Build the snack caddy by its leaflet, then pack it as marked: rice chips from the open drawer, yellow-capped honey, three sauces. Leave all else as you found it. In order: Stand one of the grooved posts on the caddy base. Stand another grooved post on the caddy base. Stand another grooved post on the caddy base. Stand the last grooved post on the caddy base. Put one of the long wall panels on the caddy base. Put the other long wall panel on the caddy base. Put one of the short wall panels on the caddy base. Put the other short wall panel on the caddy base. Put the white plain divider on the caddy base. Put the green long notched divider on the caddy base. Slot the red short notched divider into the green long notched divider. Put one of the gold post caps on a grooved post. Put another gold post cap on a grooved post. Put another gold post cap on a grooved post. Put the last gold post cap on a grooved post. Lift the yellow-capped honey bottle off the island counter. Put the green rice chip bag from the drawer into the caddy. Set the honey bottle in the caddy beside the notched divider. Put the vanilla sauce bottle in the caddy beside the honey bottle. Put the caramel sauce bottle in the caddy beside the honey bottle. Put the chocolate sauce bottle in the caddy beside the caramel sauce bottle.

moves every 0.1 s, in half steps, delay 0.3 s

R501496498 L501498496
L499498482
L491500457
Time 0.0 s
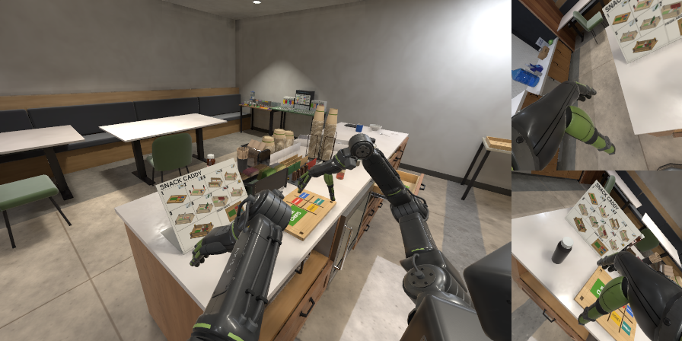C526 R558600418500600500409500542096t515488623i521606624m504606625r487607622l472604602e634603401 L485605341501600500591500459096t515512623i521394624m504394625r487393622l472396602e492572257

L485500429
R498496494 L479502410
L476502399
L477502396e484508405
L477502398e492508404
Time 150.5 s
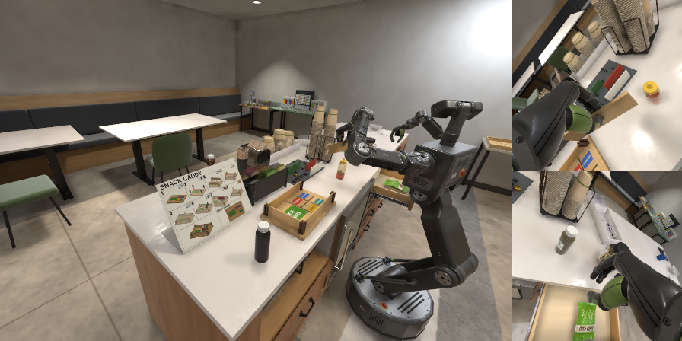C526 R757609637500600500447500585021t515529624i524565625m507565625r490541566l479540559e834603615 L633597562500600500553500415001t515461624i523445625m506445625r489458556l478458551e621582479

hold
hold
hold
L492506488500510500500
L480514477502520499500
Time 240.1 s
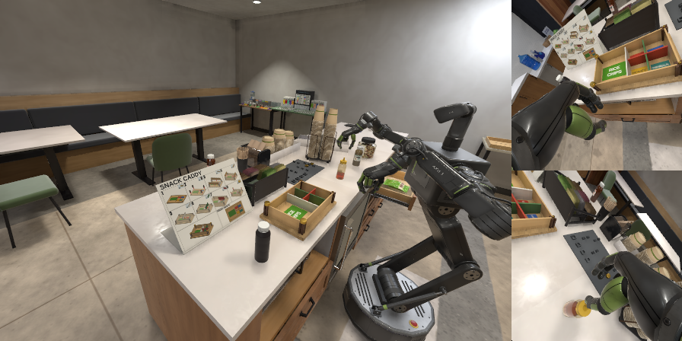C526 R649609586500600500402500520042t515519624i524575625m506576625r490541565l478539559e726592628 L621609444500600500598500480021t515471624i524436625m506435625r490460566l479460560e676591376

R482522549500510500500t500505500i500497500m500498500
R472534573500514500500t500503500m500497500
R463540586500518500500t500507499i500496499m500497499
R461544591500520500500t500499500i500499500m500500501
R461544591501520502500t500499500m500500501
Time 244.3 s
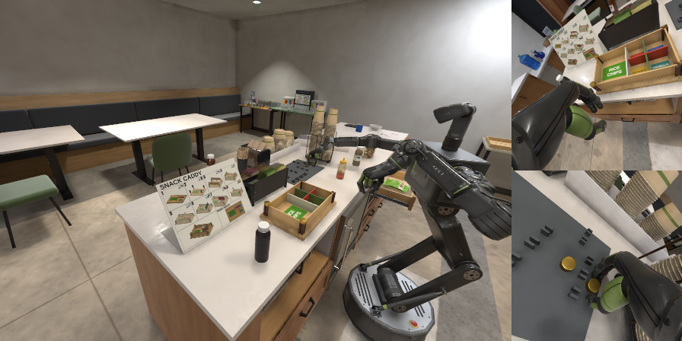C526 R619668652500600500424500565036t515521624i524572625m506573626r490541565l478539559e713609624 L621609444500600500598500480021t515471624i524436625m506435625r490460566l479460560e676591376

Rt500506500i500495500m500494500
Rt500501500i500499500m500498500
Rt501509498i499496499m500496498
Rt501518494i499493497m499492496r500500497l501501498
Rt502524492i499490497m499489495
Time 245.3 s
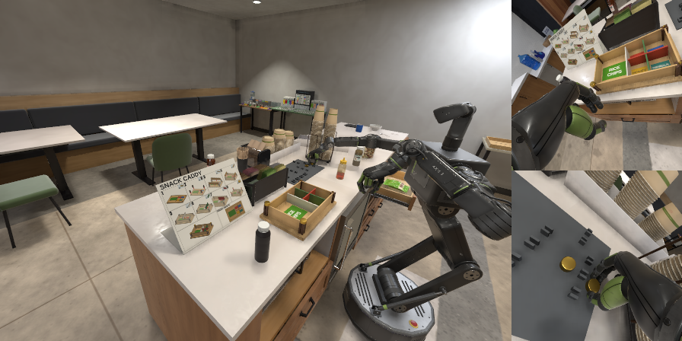C526 R619668652500600500424500565022t515528624i524565625m506565626r490541562l479540556e713609624 L621609444500600500598500480021t515471624i524436625m506435625r490460566l479460560e676591376

Rr500501497l500500498
hold
R502496499t501522493r500501497l500501498
R502492499
R501476498
R501452498r500501499l500501499
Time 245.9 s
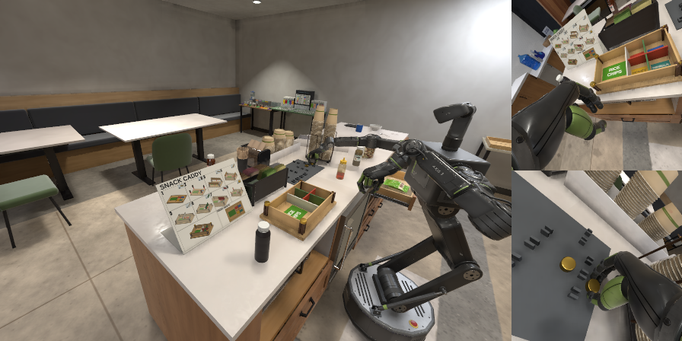C526 R619668652500600500424500565022t515528624i524565626m506565626r490542558l479540553e713609624 L621609444500600500598500480021t515471624i524436625m506435625r490460566l479460560e676591376

R503426497
R503406495e501468504
R502404479e497466503
R501416448e501474502
R499438421e498482501
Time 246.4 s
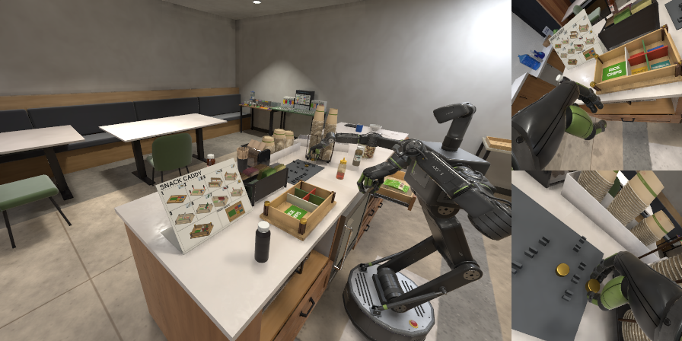C526 R619650652500600500424500565022t515528624i524565626m506565626r490543556l478542551e714604625 L621609444500600500598500480021t515471624i524436625m506435625r490460566l479460560e676591375

R498460404500498500500e491488498
R498472396
R497476394
R497480394
R497486392
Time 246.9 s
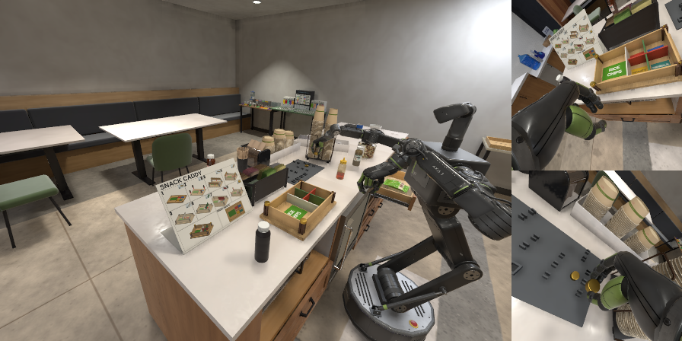C526 R619638631500600500423500564022t515528624i524565626m506565626r490543556l478542551e714600625 L621609444500600500598500480021t515471624i524436625m506435625r490460566l479460560e676591376

R497490392
R499494392e454492480
R499496392
R499498392499498498500
R497498392
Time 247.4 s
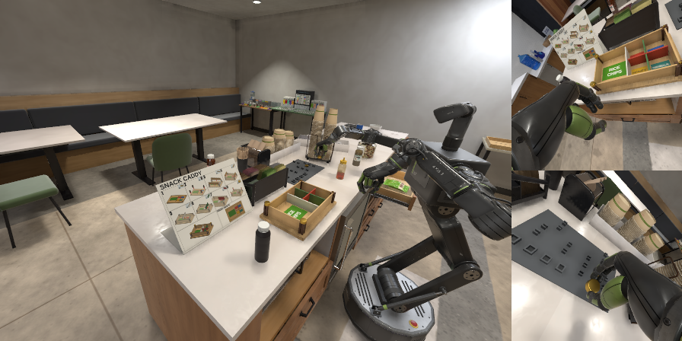C526 R617635599500600500423500564022t515528624i524565626m506565626r490543556l478542551e705599621 L621609444500600500598500480021t515471624i524436625m506435625r490460566l479460560e676591376

R497500394
R497498394
R497498394e438498448
R499498394e439492443
R499498394
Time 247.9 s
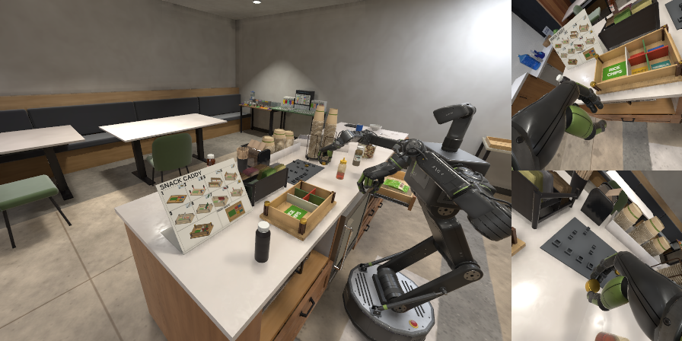C526 R616635570500600500423500564022t515528624i524565626m506565626r490543556l478542551e689599611 L621609444500600500598500480021t515471624i524436625m506435625r490460566l479460560e675591376

R499500394e442488432
R497494392e447460428 Le500498500
R497498394500498500500e452454423
R500498396e459454420
R500496398e463456413
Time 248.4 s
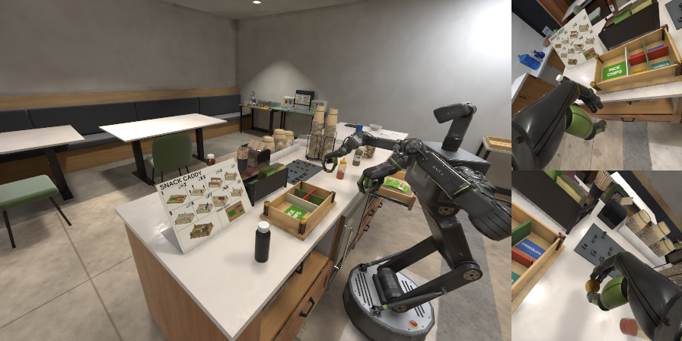C526 R615635543500600500423500564022t515528624i524565626m506565626r490543556l478542551e673594593 L621609443500600500598500480021t515471624i524436625m506435625r490460566l479460560e676590375

R499500400e468468409
R499498413e476482420
R501504435e484498440
R501508462e491506463
R502514485e494510481
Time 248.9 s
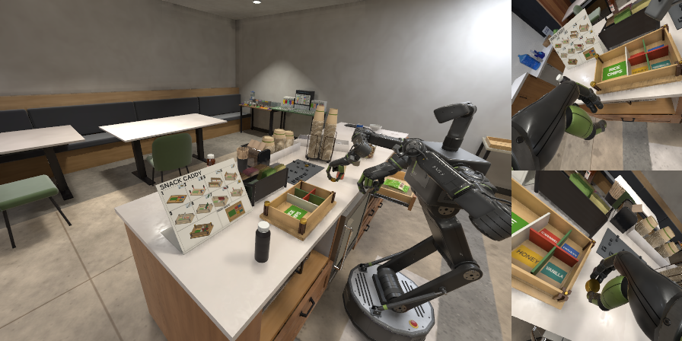C526 R614635513501600500422500563022t515528624i524565626m506565626r490543556l478542551e664585570 L621609443500600500598500480021t515471624i524436625m506435625r490460566l479460560e676590375

R502512499
hold
hold
hold
hold
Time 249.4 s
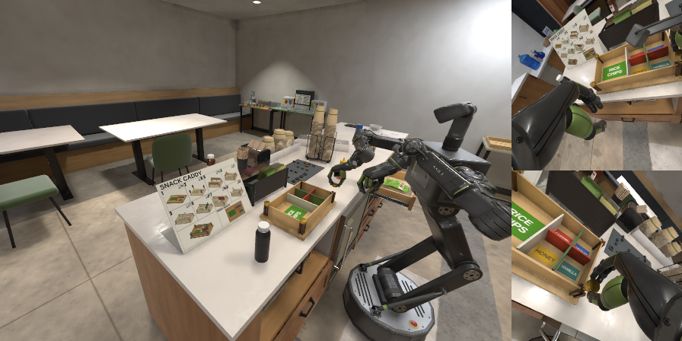C526 R614638510501600500422501563022t515528624i524565626m506565626r490543556l478542551e662586566 L621609444500600500598500480021t515471624i524436625m506435625r490460566l479460560e676590376

hold
R503498503
R504498505
hold
hold
hold
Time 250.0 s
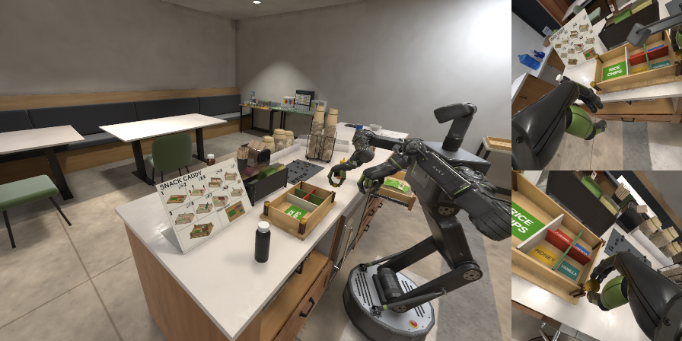C526 R614638510501600500422501563022t515528624i524565626m506565626r490543556l478542551e662586566 L621609443500600500598500480021t515471624i524436625m506435625r490460566l479460560e676590376

R502504501
R501512504
R501522504
R503526503
R502524501
R502520501
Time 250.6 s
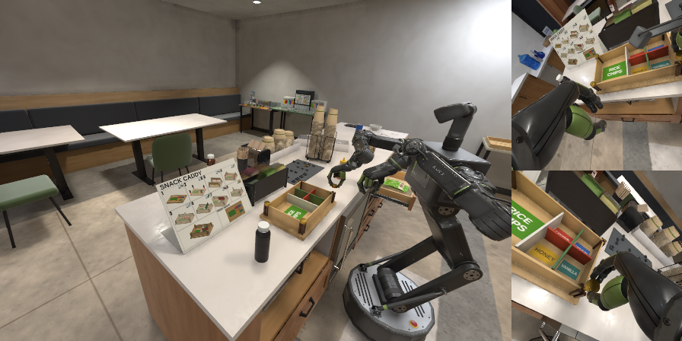C526 R614641510501600500422501563022t515528624i524565626m506565626r490543556l478542551e662588566 L621609443500600500598500480021t515471624i524436625m506435625r490460566l479460560e676590376

R502514501
R502508501
R502504501
R502502501
R502504501
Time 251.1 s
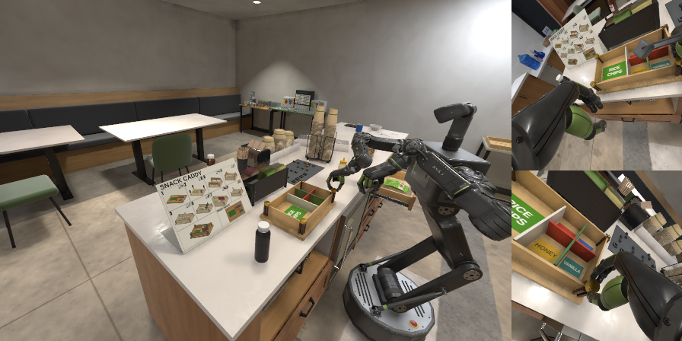C526 R614646510501600500422501563022t515528624i524565626m506565626r490543556l478542551e662591566 L621609443500600500598500480021t515471624i524436625m506435625r490460566l479460560e676590376

R502504501
hold
hold
hold
R503502503
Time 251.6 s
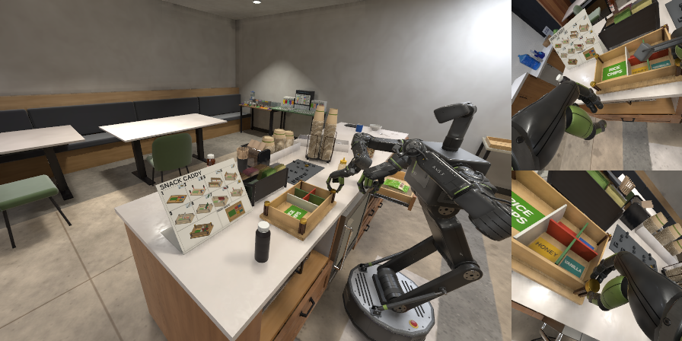C526 R614648510501600500422501563022t515528624i524565626m506565626r490543556l478542551e662592566 L621609443500600500598500480021t515471624i524436625m506435625r490460566l479460560e676590376

R503504503t503522493i498488496
R502506501
R502508501
hold
R503506503500500500500
hold
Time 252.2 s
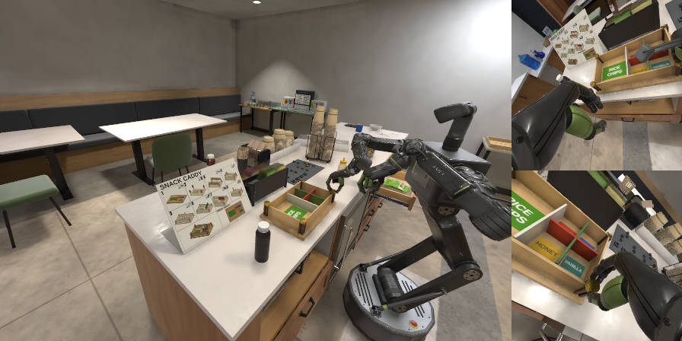C526 R614648510500600500422500563022t515527624i523565625m506564625r490543556l478542551e662593566 L621609443500600500598500480021t515471624i524436625m506435625r490460566l479460560e676590376

hold
hold
R502498501500500500500
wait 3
R502498501
hold
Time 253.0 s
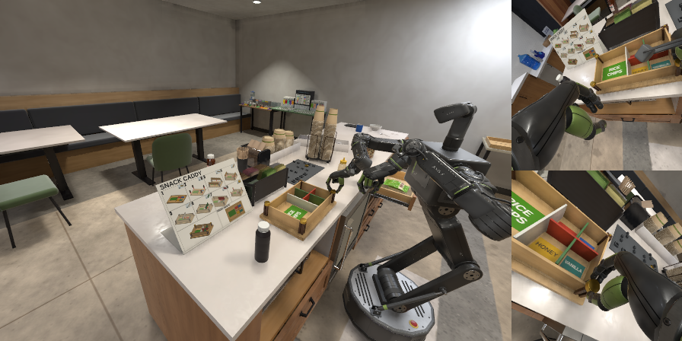C526 R614648510500600500422500563022t515527624i523565625m506564625r490543556l478542551e662593566 L621609443500600500598500480021t515471624i524436625m506435625r490460566l479460560e676590376

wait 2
Rt501516496i499492498m500493498
R503502503t500505499i500498499m500498499
R503504503t500499500i500501500m500501500
Rt500497500i500503500m500503500
R503504503t500495500i500505500m500506500
Rt500491500i500510500m500511500r500499504l501499504
R502498501t500493500i500508500m500508500l500499503
Rt500496500i500505500r500497504l501498506
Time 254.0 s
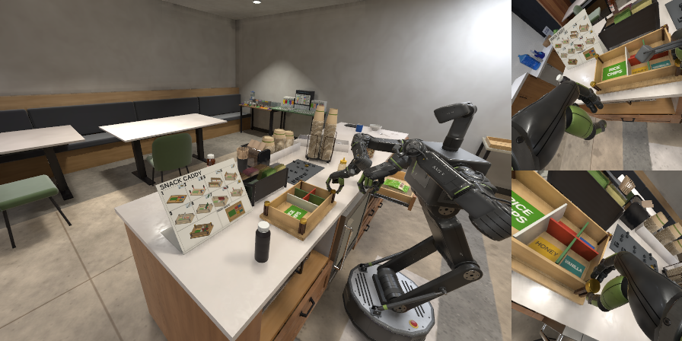C526 R614649510500600500422500563029t515524625i524568625m506568625r490543556l478542551e662593566 L621609443500600500598500480021t515471624i524436625m506435625r490460566l479460560e676590376

Rr500499505
Rt500501500r500499505l500500503
Rr500501503l500500502
R502496501r500500502
R502494501r500500502
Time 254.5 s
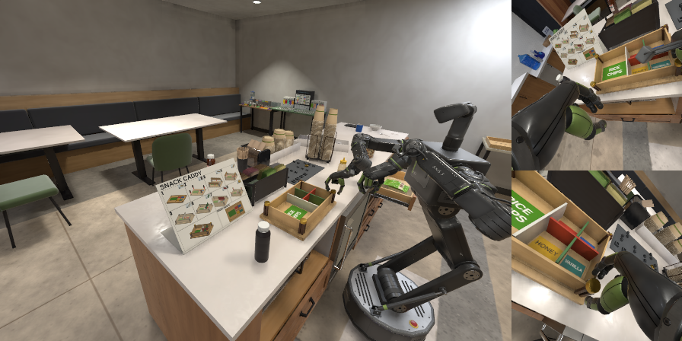C526 R614649510500600500422500563043t515518625i524575625m506576626r490540564l478540558e662593566 L621609443500600500598500480021t515471624i524436625m506435625r490460566l479460560e676590376

R502486501l500500501
R503474503
R503456510
R503446524500498500500
R500454556500492500500
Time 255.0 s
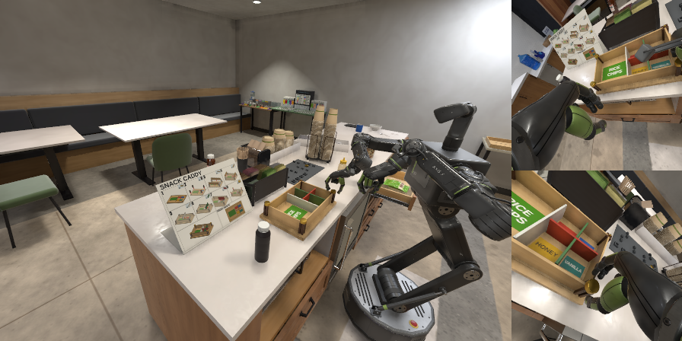C526 R614646510500600500422500563042t515518625i524575625m506576626r490540566l478539559e662592566 L621609443500600500598500480021t515471624i524436625m506435625r490460566l479460560e676590376

R498470589500490500500e529480581
R496484606500490500500
R498494609500488500500
R497498607500488500500
R497498607500488500500e555502584
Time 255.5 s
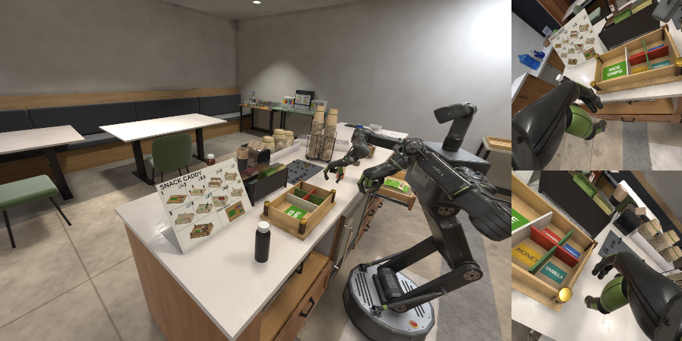C526 R613637527500600500418500558042t515518625i524575625m506576626r490540566l478540559e668586583 L621609444500600500598500480021t515471624i524436625m506435625r490460566l479460560e675591376

R495498608500488500500
R495498608500488500500
R498500609500488500500
R498498609500488500500
R498498609500490500500e558504547
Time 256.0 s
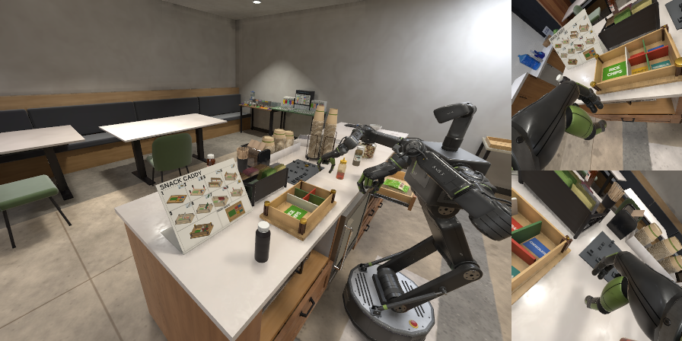C526 R611637557500600500412500548042t515518625i524575625m506576626r490540566l478540559e683588605 L621609443500600500598500480021t515471624i524436625m506435625r490460566l479460560e676590375

R495498608498490501500e559502543
R495496608499488502500
R497498607500488500500
R497500607500488500500
R497500607501488502500
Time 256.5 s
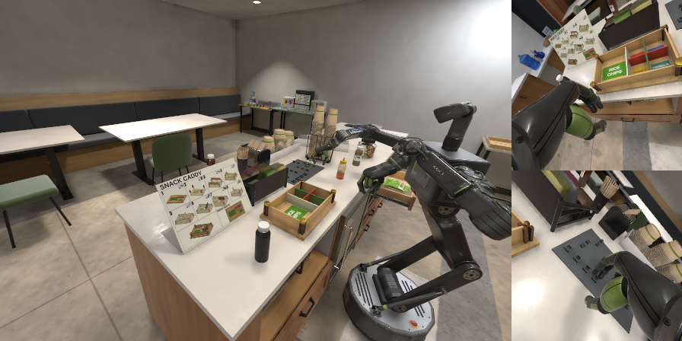C526 R609637590500600500407500537042t515518625i524575625m506576626r490540566l478540559e699590618 L621609444500600500598500480021t515471624i524436625m506435625r490460566l479460560e676590375

R497504607501488502500
R496510606501488502500e515508508
R496514606502488501500e509506503
R496518604502490499500e499508498
R496526597500490500500
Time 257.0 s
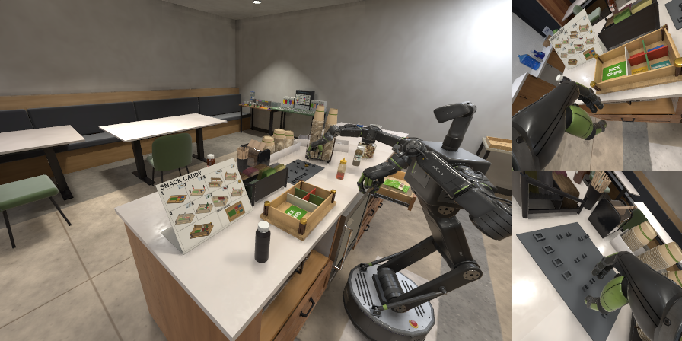C526 R608639616500600499404500527042t515518625i524575625m506576626r490540566l478540559e708593622 L621609444500600500598500480021t515471624i524436625m506435625r490460566l479460560e676590375

R496534585501490502500
R498552557502494501500
R500562527502496501500
R500560508
R502548499
